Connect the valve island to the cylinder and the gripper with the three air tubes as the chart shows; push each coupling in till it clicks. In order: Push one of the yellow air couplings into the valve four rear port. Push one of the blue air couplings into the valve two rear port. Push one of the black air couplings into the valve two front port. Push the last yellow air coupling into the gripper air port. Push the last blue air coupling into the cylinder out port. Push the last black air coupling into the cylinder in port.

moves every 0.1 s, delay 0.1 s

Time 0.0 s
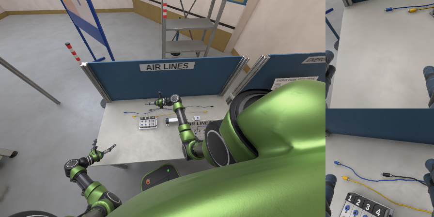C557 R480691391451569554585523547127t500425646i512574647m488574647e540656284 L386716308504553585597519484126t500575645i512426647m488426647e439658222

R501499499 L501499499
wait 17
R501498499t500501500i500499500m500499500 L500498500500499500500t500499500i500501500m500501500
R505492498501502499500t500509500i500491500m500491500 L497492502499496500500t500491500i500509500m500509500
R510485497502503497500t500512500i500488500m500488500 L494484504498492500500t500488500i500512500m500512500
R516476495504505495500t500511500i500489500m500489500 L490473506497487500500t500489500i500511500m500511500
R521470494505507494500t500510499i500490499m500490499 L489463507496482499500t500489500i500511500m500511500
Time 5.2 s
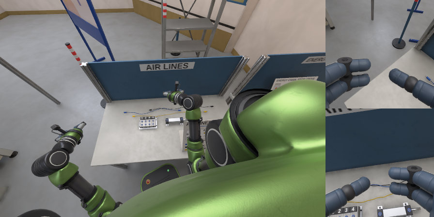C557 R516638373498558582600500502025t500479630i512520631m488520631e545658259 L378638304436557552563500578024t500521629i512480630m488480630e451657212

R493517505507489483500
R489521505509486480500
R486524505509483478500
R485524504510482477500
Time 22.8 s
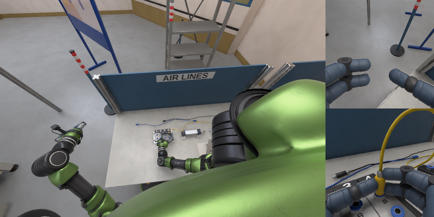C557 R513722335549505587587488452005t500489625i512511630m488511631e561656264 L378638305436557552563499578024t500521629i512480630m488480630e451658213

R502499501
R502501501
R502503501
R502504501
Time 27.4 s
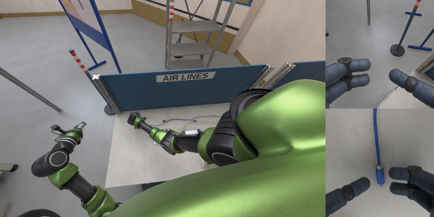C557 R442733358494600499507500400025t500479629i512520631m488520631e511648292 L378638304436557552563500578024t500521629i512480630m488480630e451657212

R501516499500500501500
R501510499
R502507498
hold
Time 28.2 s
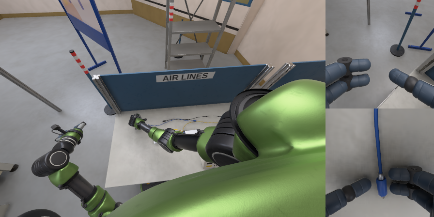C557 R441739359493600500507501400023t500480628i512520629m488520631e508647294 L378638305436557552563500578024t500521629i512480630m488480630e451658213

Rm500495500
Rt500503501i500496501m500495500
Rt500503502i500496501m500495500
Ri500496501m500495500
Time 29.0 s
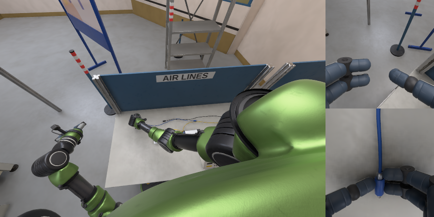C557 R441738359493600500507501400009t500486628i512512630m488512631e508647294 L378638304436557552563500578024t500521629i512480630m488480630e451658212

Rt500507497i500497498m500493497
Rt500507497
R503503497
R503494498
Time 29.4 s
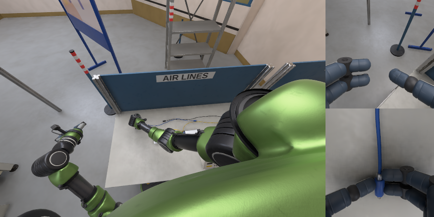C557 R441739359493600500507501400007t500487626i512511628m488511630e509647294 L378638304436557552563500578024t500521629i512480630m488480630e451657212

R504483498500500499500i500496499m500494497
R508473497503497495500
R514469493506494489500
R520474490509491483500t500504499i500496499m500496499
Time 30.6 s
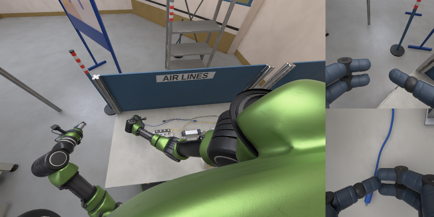C557 R454725354525595520525513404000t500493629i512505630m488504630e516652284 L378638304436557552563500578024t500521629i512480630m488480630e451657212

Rt500505497i500496498m500496498
R497500501499503504500t500500499i500501500m500501500
R493500504497506508500t500491501i500510501m500510501
R487500507495511513500t500485502i500514501m500514501
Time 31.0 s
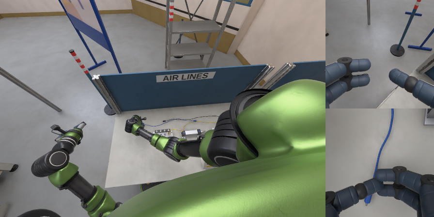C557 R454725354524595519524513404000t500495627i512503629m488503629e516652284 L378638304436557552563500578024t500521629i512480630m488480630e451657212

R482500509494515516500t500485502i500515501m500514501
R479500510493517518500m500511501
R480501510492518518500
R483500508493515516500
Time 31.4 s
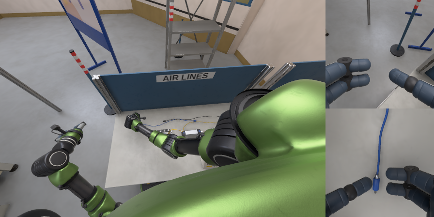C557 R447725357509599509506509401020t500480629i512518630m488517630e513650288 L378638304436557552563500578024t500521629i512480630m488480630e451657212

R488500506494512512500
R494500503496507507500
R498500501
hold
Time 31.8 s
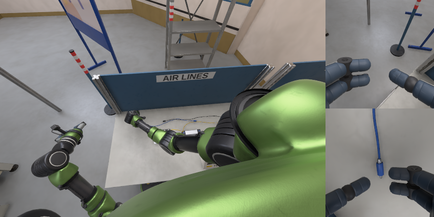C557 R442726359494600501490500401024t500479629i512520630m488520631e511648291 L378638304436557552563500578024t500521629i512480630m488480630e451657212

hold
hold
R501511499
R502523499
R502529499
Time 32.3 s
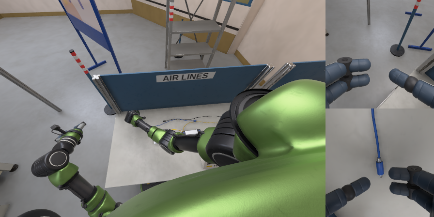C557 R441727359493600501489500401024t500479629i512520630m488520631e510648292 L378638304436557552563500578024t500521629i512480630m488480630e451657212

R502528499500500501500
R501524499
R501519499
R501512499
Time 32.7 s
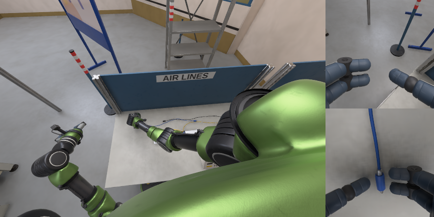C557 R442737359493600500489500401024t500479629i512520630m488520631e507646294 L378638304436557552563500578024t500521629i512480630m488480630e451657212

hold
Rt500498502
Rt500498503i500501502
hold
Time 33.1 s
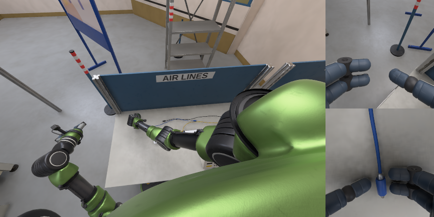C557 R441739360493600501489500401023t500480627i512519629m488520631e505645296 L378638304436557552563500578024t500521629i512480630m488480630e451658213

Rt500501503i500497502m500496500
Rt500502502i500496501m500495500
Rt500503502m500495500
Rt500503502i500496501m500495500
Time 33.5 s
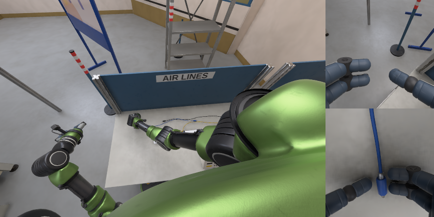C557 R441738360493600501489501401019t500482628i512518630m488518631e505645296 L378638305436557552563500578024t500521629i512480630m488480630e451658213

Rt500503502i500496501m500495500
Rt500503502i500496501m500495500
Rt500503502i500496501m500495500
Rt500497502i500496501m500500499
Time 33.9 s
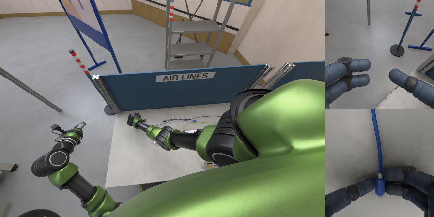C557 R441739360493600501489501401010t500486628i512513630m488513631e505645296 L378638304436557552563500578024t500521629i512480630m488480630e451657212

Rt500500501i500499500m500498498
Rt500503498i500498499m500495497
Rt500507497i500497498m500493497
Rt500507497i500496498m500493497
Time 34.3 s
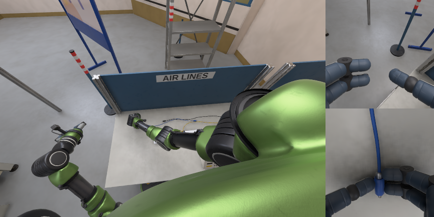C557 R441739360493600501489500401009t500486628i512511630m488512630e505645296 L378638304436557552563500578024t500521629i512480630m488480630e451658212

R503503497
R503495498500500500500
R504484498501500499500
R506473497502497496500
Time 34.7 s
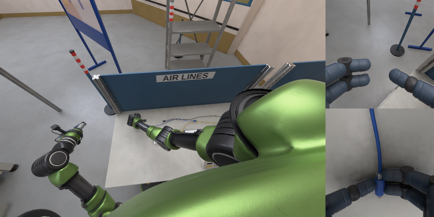C557 R441739360493600501489500401007t500487627i512511629m488511630e506645295 L378638304436557552563500578024t500521629i512480630m488480630e451657212

R511468494504494491500
R518473491507491485500
R522480489509489481500
R524484489510488479500
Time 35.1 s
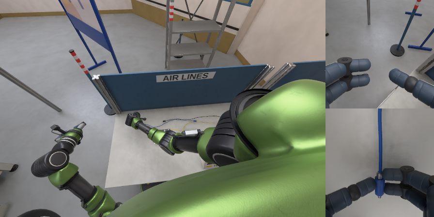C557 R445729358502600506495506400007t500487627i512511629m488511631e510649290 L378638304436557552563500578024t500521629i512480630m488480630e451657212

R525486490511488478500
R525486489511488477500
R525486488510488477500
R526487487510488477500
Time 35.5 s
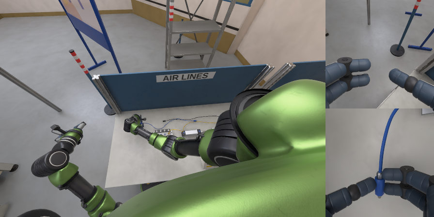C557 R454724355526594521513518402007t500487627i512511629m488511631e514651284 L378638304436557552563500578024t500521629i512480630m488480630e451657212

R527488486510488477500
R527489484509488476500
R526489484509488476500
R527490483508489476500
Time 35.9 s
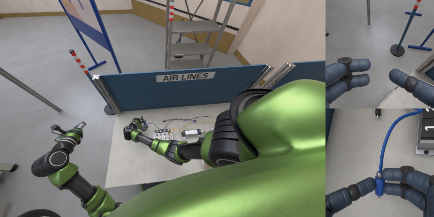C557 R463719351547580537534522409007t500487627i512511629m488511631e518654279 L378638304436557552563500578024t500521629i512480630m488480630e451657212

R529490482508489476500
R530490481508490476500
R532491480508490475500
R533491479507491475500
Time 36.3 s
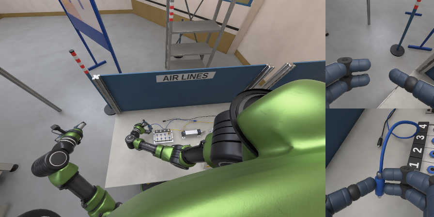C557 R474715345562559552552518417007t500487627i512511629m488511631e525656274 L378638304436557552563500578024t500521629i512480630m488480630e451657212

R534491479507491475500
R535490479507492475500
R536491479507492475500
R534496481507493476500
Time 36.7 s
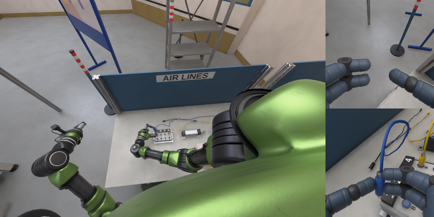C557 R486711338569533564566507425007t500487627i512511629m488511631e534657270 L378638304436557552563500578024t500521629i512480630m488480630e451657212

R530503483507494478500
R521512488505496484500
R512519493503498491500
R504516497
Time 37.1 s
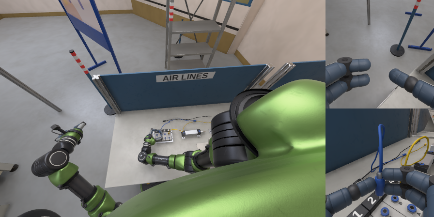C557 R496711332570509571572494431007t500487627i512511629m488511631e541658268 L378638304436557552563500578024t500521629i512480630m488480630e451658212

hold
hold
hold
hold
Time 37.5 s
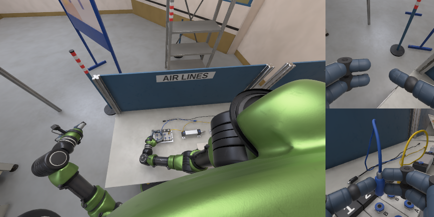C557 R497715332569506572572493431007t500487627i512511629m488511631e538658268 L378638304436557552563500578024t500521629i512480630m488480630e451657212

hold
R501504500499500499500
R501508501498500498500
R500510501
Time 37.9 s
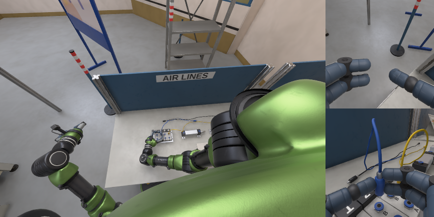C557 R497715332570506572572492431007t500487627i512511629m488511631e538658268 L378638304436557552563500578024t500521629i512480630m488480630e451657212

R500509500499500498500
R500506500
hold
hold
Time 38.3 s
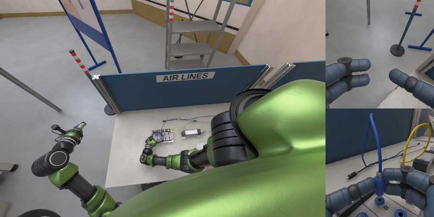C557 R497718332570505572572489431007t500487627i512511629m488511631e535657269 L378638304436557552563500578024t500521629i512480630m488480630e451658212

hold
R502501499t500508496i500493497m500492496
R502502499t500512493i500490495m500488494
R501503499t500513492m500488493
R501505499i500490495m500487493
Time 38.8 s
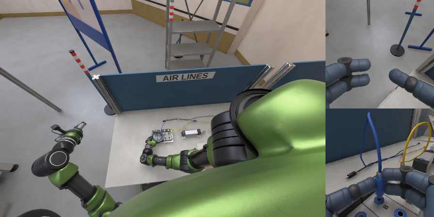C557 R497719332570505572572489431006t500488627i512511629m488511631e534657269 L378638304436557552563500578024t500521629i512480630m488480630e451657212

R500506499
R501506498
R501507498
R501507498
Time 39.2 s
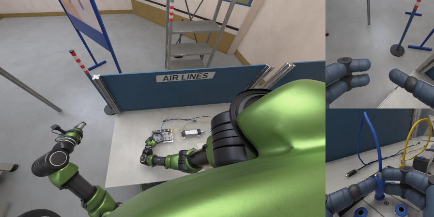C557 R497721332570505572572490431006t500488627i512511629m488511631e533657269 L378638305436557552563500578024t500521629i512480630m488480630e451658212

R501508499
R502509500
hold
hold
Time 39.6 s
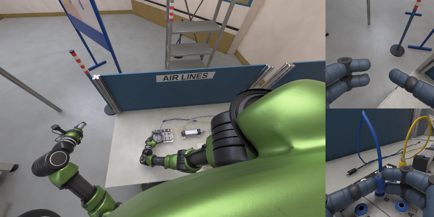C557 R496722332570505572572490431006t500489626i512511629m488511631e530657270 L378638305436557552563499578024t500521629i512480630m488480630e451658213

hold
hold
R504505502
R505503502
R506504503
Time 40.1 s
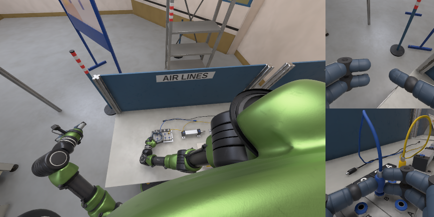C557 R496722332570505572572490431006t500489626i512511630m488511631e531657270 L378638305436557552563499578024t500521629i512480630m488480630e451658213

R506506503
R506507503
hold
R504505502
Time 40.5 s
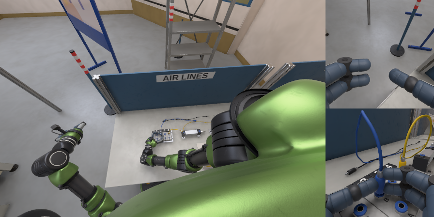C557 R497722333570505572572490431005t500490625i512512631m488511631e531657270 L378638305436557552563499578024t500521629i512480630m488480630e451658213

R504504501
hold
hold
R503501501
R502499500
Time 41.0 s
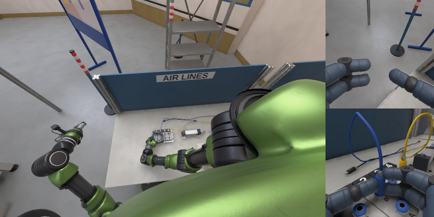C557 R497723333570505572572490431004t500490625i512512631m488511631e531657270 L378638305436557552563499578024t500521629i512480630m488480630e451658213

R501499500
hold
R502501500
R502503500
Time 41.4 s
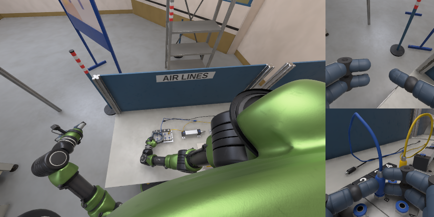C557 R497722332570506572572489431004t500490625i512512631m488511631e531657269 L378638304436557552563500578024t500521629i512480630m488480630e451658212

hold
R502503500
hold
hold
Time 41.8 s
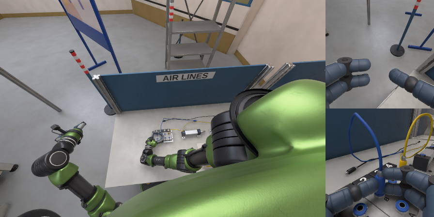C557 R497723333570505572572489431004t500490625i512512631m488511631e530657270 L378638305436557552563500578024t500521629i512480630m488480630e451658213

R502501500t500510495i500488493
R501500499t500505498i500493495m500492495
R495497493t500496502i500501498m500502498
R488492487t500490504i500508499m500508499
R484477484t500489504i500509500m500510500
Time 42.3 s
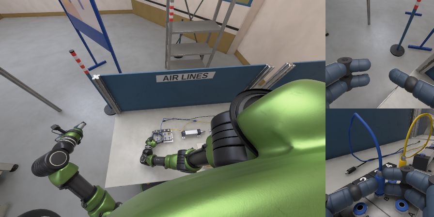C557 R496722332570505572572489431005t500489626i512512630m488511631e531657269 L378638304436557552563500578024t500521629i512480630m488480630e451657212

R484464487500501502500
R486459496496505509500t500496501
R486462507491509516500m500501500
R485471516489512522500
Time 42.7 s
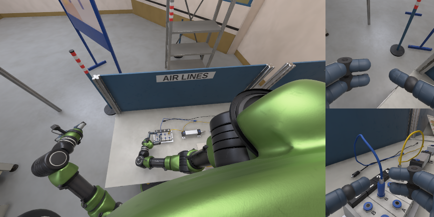C557 R491712327571509570571491430025t500479630i512520630m488520630e535657268 L378638304436557552563500578024t500521629i512480630m488480630e451657212

R483478521488513525500
R482482523489513527500
R482483525489512527500
R484484528490512528500
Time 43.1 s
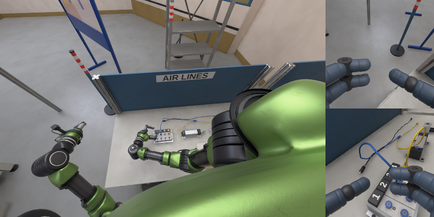C557 R484704334573540555561499420025t500479629i512520630m488520630e535657269 L378638304436557552563500578024t500521629i512480630m488480630e451658212

R486485532490512528500
R490487537491512528500
R494490541491512528500
R500496547492513528500
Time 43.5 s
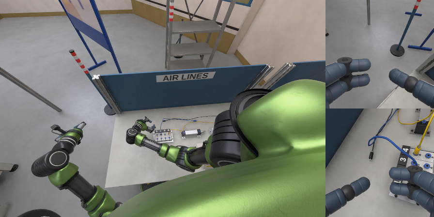C557 R479700345561570537546507412025t500479629i512520630m488520630e531657273 L378638304436557552563500578024t500521629i512480630m488480630e451657212

R506502551492513528500
R513511553491512527500
R517518551491511525500
R521527545491508522500
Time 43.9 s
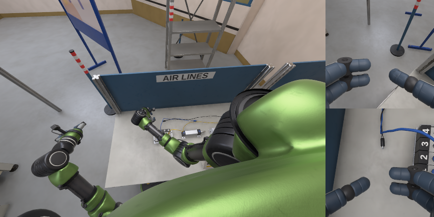C557 R479701362538590520528509405025t500479629i512520630m488520630e529656279 L378638304436557552563500578024t500521629i512480630m488480630e451657212

R523533538492505520500
R524538529493503517500
R524540522494502515500
R524541516495502515500
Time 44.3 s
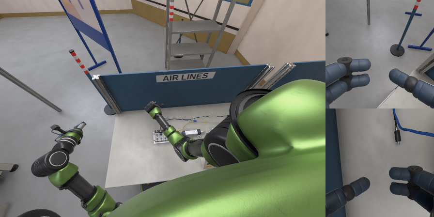C557 R486712376515599506519504402025t500479629i512520630m488520630e531655285 L378638304436557552563500578024t500521629i512480630m488480630e451657212

R526540512496503515500
R527534501497503512500
R527527490498503509500
R523518478
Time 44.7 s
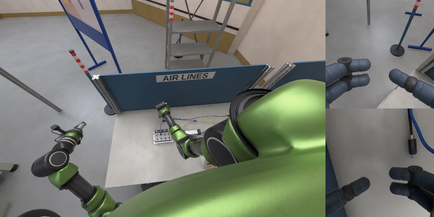C557 R494726381498600500515500401025t500479629i512520630m488520630e534655287 L378638304436557552563500578024t500521629i512480630m488480630e451657212

R520512471
R517506470
R514504473
R509502482500500500500
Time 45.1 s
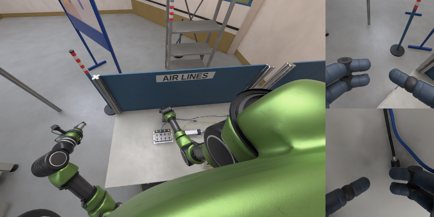C557 R502732373493600499513500401025t500479629i512520630m488520630e539657278 L378638304436557552563500578024t500521629i512480630m488480630e451657212

R505501491
hold
hold
hold
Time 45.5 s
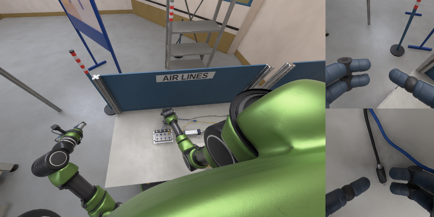C557 R504732369493600499513500401025t500479629i512520630m488520630e541658273 L378638304436557552563500578024t500521629i512480630m488480630e451657212

R501506498
R502511497
R502514498
R502514499
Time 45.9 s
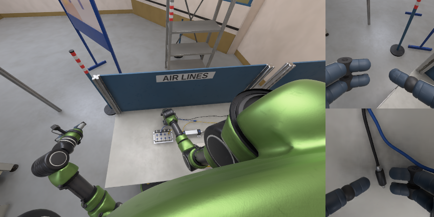C557 R504734368493600499513500401025t500479629i512520630m488520630e541658273 L378638304436557552563500578024t500521629i512480630m488480630e451657212

R501513499
R500512499
R500508499
Rt500499502i500500501
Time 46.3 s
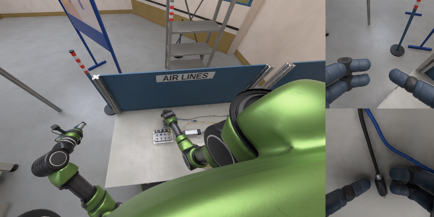C557 R504738368493600499513500401024t500480628i512520630m488520630e541658274 L378638304436557552563500578024t500521629i512480630m488480630e451657212

hold
Rt500499501i500500501m500499499
Rt500502500i500498500m500497499
Rt500505498i500496499m500495498
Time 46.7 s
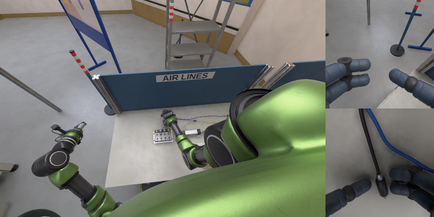C557 R504739369493600500513501401023t500481628i512520629m488520630e541658275 L378638305436557552563500578024t500521629i512480630m488480630e451658213

Rt500506498i500495499m500494498
R501503497t500506498i500495499m500495498
R501493498m500496499
R501482499t500503500i500496501m500496499
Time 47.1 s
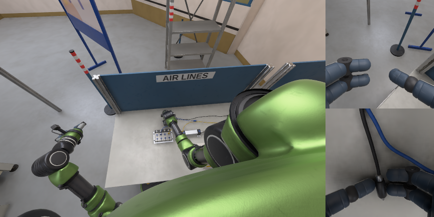C557 R504739369493600499513500401013t500486625i512516627m488515628e541658275 L378638304436557552563500578024t500521629i512480630m488480630e451657212

R501468502502498498500t500503500
R502460502504496494500t500503500i500497500m500496499
R504458505507493487500t500503500i500498500m500497500
R505458508509492482500t500502500
